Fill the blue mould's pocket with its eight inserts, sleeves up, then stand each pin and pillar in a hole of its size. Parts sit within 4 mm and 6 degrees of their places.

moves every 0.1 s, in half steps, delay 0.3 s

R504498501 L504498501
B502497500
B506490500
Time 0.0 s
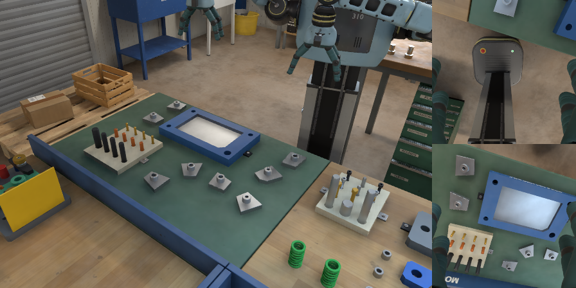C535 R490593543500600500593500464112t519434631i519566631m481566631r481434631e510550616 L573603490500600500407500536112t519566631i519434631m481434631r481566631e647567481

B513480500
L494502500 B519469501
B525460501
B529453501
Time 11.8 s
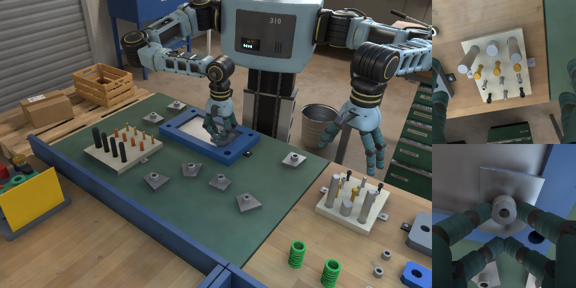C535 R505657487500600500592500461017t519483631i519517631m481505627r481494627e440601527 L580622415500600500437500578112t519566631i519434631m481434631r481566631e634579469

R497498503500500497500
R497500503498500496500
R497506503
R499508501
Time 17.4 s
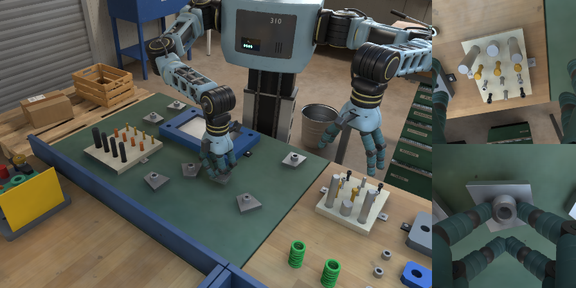C535 R504657446500600500574500433017t519484630i519517631m481507628r481496627e461599510 L580622415500600500437500578112t519566631i519434631m481434631r481566631e634579469

R545496661503384500500e453502536
R545498664503384500500e464502530
R542498650504394501500e475502521
R534500629504410501500e485500513
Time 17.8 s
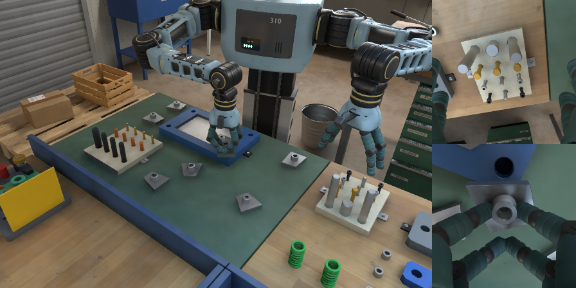C535 R509652467500600498598500482017t519484630i519517631m481507628r481496627e450598516 L580622415500600500437500578112t519566631i519434631m481434631r481566631e634579469

R522502591503436500500
R514508559503460500500
R507520531
R503528514
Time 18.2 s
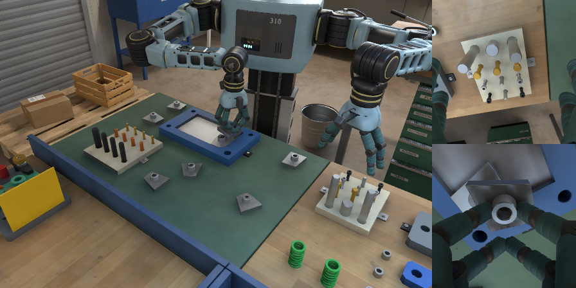C535 R516652493499600498589501545017t519484630i519517631m481507628r481496627e445598521 L580622416500600500437500578112t519566631i519434631m481434631r481566631e634579469

R500522506503498500500
hold
hold
R500498503
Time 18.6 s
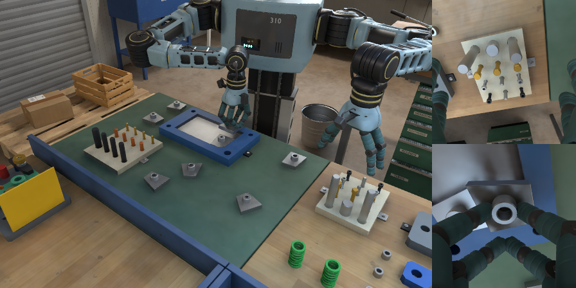C535 R518655500500600499580501560017t519484630i519517631m481507628r481496627e445599522 L580622415500600500437500578112t519566631i519434631m481434631r481566631e634579469

hold
hold
hold
R499498501497500497500
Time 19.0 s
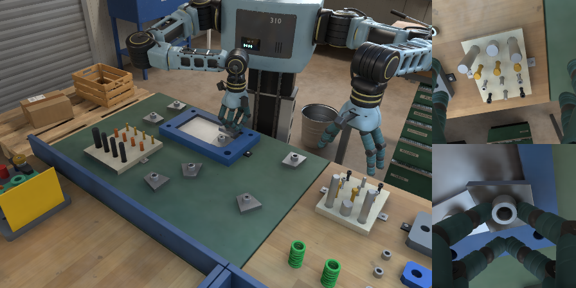C535 R518656500500600500580500560017t519484630i519517631m481507628r481496627e445600522 L580622415500600500437500578112t519566631i519434631m481434631r481566631e634579469

R499500501491500492500
R499504501490500491500
R499506504
R499506501
R499504501
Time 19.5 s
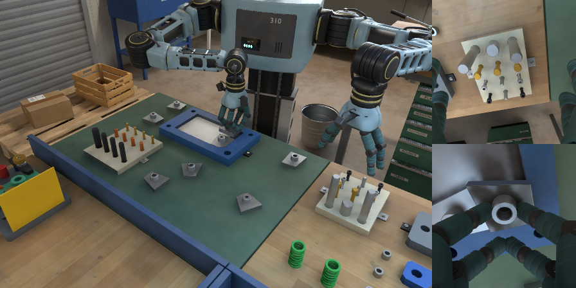C535 R518657500503600497580500560017t519484630i519517631m481507628r481496627e444600523 L580622415500600500437500578112t519566631i519434631m481434631r481566631e634579469

R499500499
R497498500
R497498500
R497502500
